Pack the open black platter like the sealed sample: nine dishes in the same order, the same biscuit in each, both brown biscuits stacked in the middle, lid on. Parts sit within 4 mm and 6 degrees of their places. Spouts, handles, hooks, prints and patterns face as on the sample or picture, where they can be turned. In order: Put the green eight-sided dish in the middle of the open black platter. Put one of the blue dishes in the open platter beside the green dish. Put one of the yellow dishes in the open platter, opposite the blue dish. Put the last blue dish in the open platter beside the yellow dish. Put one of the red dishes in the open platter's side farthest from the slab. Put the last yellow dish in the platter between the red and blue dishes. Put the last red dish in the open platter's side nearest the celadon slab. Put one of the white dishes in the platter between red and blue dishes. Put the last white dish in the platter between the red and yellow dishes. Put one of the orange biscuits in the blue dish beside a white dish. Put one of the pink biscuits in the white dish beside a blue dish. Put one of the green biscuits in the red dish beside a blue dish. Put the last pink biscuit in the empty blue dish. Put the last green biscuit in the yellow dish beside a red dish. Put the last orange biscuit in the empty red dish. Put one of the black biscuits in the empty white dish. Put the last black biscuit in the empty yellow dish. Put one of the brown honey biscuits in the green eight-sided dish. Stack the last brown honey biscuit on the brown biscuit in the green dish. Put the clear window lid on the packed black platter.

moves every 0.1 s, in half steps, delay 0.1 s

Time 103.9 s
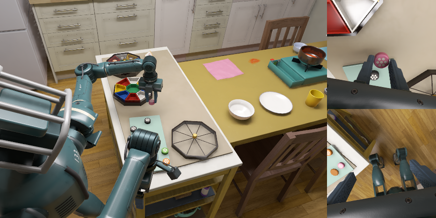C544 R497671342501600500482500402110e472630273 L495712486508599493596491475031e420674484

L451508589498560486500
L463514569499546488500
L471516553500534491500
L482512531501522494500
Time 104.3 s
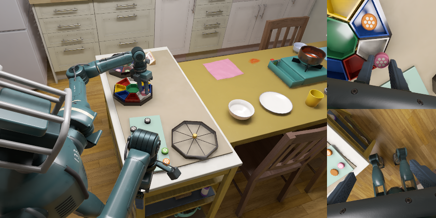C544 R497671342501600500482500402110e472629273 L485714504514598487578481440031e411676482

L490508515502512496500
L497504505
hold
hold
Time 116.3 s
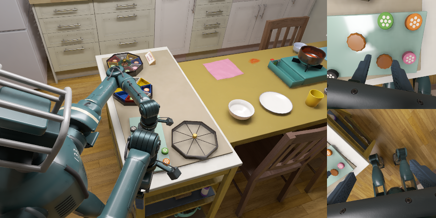C544 R498671342501600500482500402110e472629273 L496717413500600497490498401042e460674480

L498508441
L499504466
L500502487
L500500496
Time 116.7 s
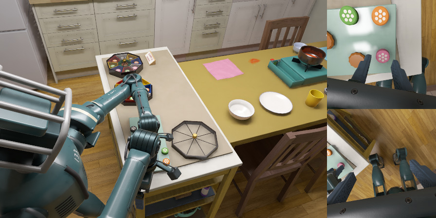C544 R497671342501600500482500402110e472629273 L496718400500600500488500401042e476676471

hold
hold
hold
L499508502
L499514502
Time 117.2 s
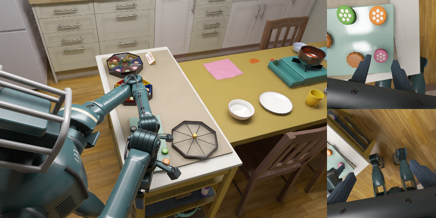C544 R497671342501600500482500402110e472629273 L496719399500600499488500401042e476676471

L499518502
L499520502
L500518500
L500512500
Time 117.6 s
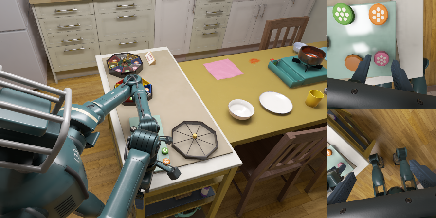C544 R497671342501600500482500402110e472629273 L495723399500600499488499401042e476677471

hold
L500502500
L500500500500502500488
hold
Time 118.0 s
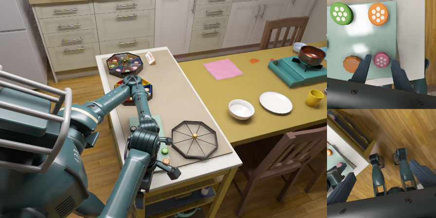C544 R497671342501600500482500402110e472629273 L496724399500600499488499401042e476678471

hold
hold
hold
hold
L500488500
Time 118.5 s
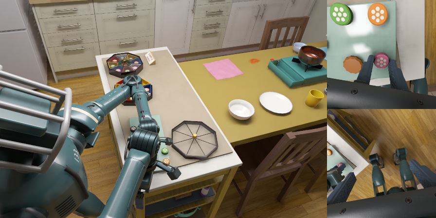C544 R497671342501600500482500402110e472629273 L496724399500600499487500401031e476678471

L500476500
L500462500
L500454500
L501456507
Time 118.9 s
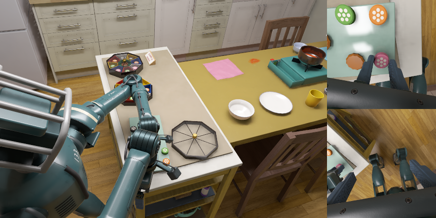C544 R497671342501600500482500402110e472629273 L496717399500600499487500401031e476675471

L502466519500502500500
L503482548499506502500
L503494582496512503500
L496500614496516504500
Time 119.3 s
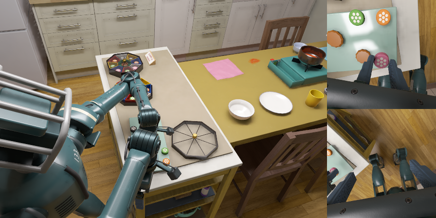C544 R497671342501600500482500402110e472629273 L496712404500600499485499401031e472674474

L488500635496516504500
L480500647496518504500
L472500649496518504500
L461500648496518504500
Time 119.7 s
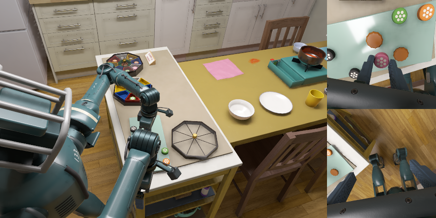C544 R497671342501600500482500402110e472629273 L493711436496600495472494404031e434669485

L452500648494520504500e381490492
L445502640494520504500
L441504634496518504500
L436506627496518504500e432476479
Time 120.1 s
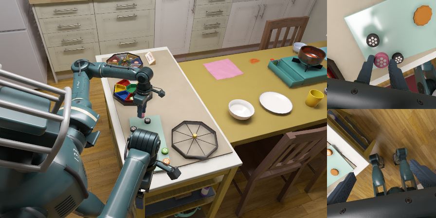C544 R497671342501600500482500402110e472629273 L484711463493599490461488409031e415668483

L436506618496518503500e447472480
L438506605496518503500e464466482
L441510596494518504500e479472487
L449510579494516504500e487492494
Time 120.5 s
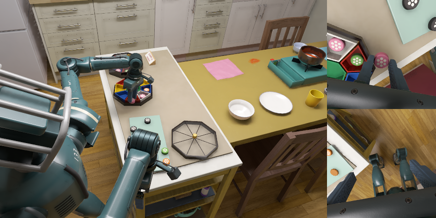C544 R497671342501600500482500402110e472629273 L468713491489598486448482416031e402661478

L455510567496514503500
L467508548497512501500
L477506533499508502500
L487504518499504502500
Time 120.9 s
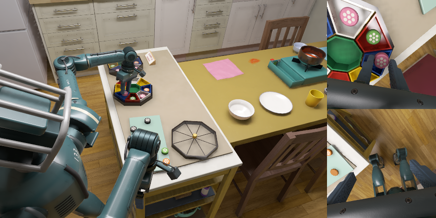C544 R497671342501600500482500402110e472629273 L460715503487598484441479422031e401661478

L493504510
L498502504500502500500
hold
hold
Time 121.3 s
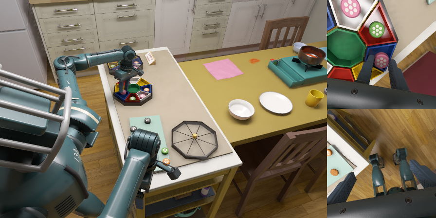C544 R497671342501600500482500402110e472629273 L458715505485598483439478423031e401661478

L498504499
L496510498
L497516496
L499520497
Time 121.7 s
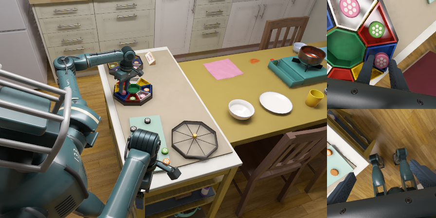C544 R497671342501600500482500402110e472629273 L458716505486598484439478423031e400661478

L500520500
L502516501
L502512501
L500508500
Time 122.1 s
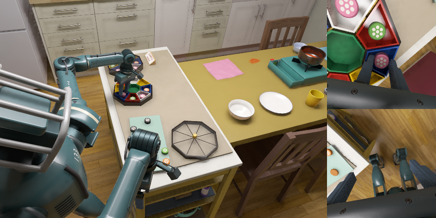C544 R497671342501600500482500402110e472629273 L458720505485598484439478423031e400662478

hold
L500500500500500500503
hold
hold
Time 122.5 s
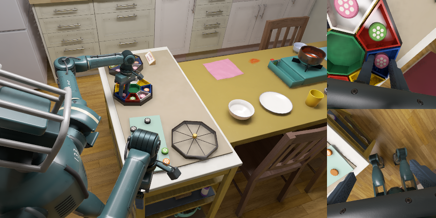C544 R497671342501600500482500402110e472629273 L458721505486598484439478423034e400662478

hold
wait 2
L500490500
L500480500
L500468500
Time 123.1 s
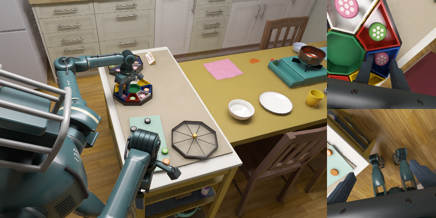C544 R497671342501600500482500402110e472629273 L458721505485598484439478424034e400662478

L500464500e501484498
L504470493500502500500e502476496
L511480483500504500508e502478496
L528490458500512496500
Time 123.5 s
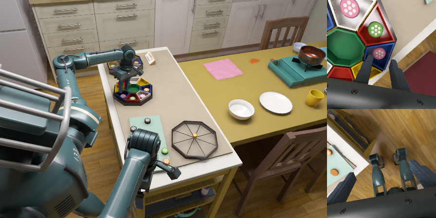C544 R497671342501600500482500402110e472629273 L458714505486598484439478424034e401659477

L544498435501518494500
L557502413502524492500
L564502400502526492500
L567500393500528491500
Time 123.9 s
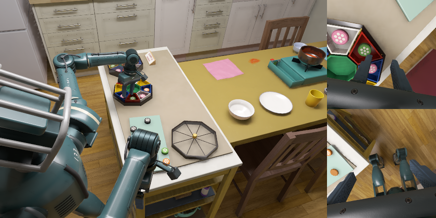C544 R497671342501600500482500402110e472629273 L468713489488598487427482434042e403658478

L569500394500528491500
L570502392502528492500
L567504393502528492500
L567504393502528492500
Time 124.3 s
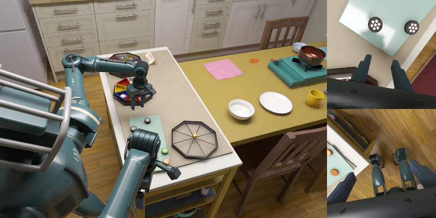C544 R497671342501600500482500402110e472629273 L483713466491599491414488450042e416660482

L569506394502528492500e604536516
L569510394504530493500
L566514395504528493500
L564516396504528493500
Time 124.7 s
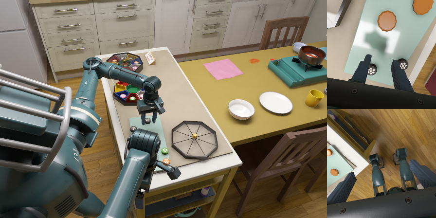C544 R497671342501600500482500402110e472629273 L498714443495600496405494470042e441668485

L565516398503528495500
L557514410503524495500
L546512427503520495500
L531508451502514496500
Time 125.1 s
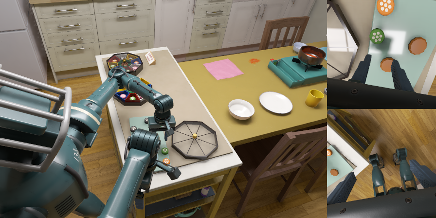C544 R498671342501600500482500402110e472629273 L511718422499600499401499488042e465677478

L519506471501508498500
L509502487
hold
hold
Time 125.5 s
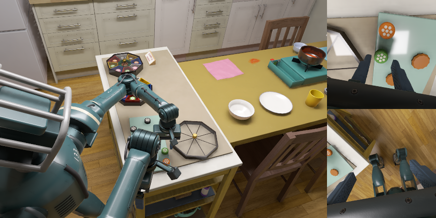C544 R497671342501600500482500402110e472629273 L515719417500600500400500494042e470678475

hold
L499506502
L499514502
L499518502
L499520502
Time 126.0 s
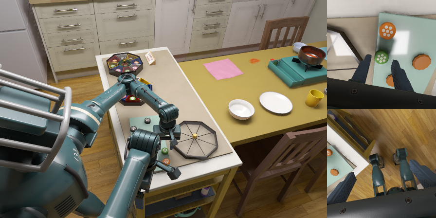C544 R497671342501600500482500402110e472629273 L515720417500600500400500494042e469679475

L500516500
L500512500501500498500
hold
hold
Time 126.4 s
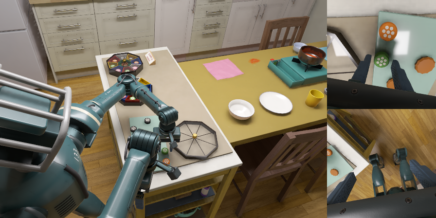C544 R497671342501600500482500402110e472629273 L514724417501600500400501494042e468679476

L500500500
L500500500500500500488
hold
hold
hold
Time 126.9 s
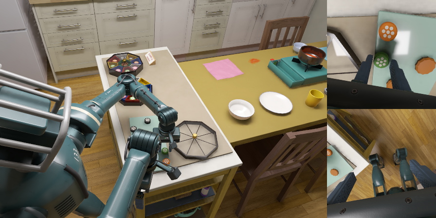C544 R497671342501600500482500402110e472629273 L514724417501600500400501494031e468679476

hold
hold
L500488500
L500476500
L500462500
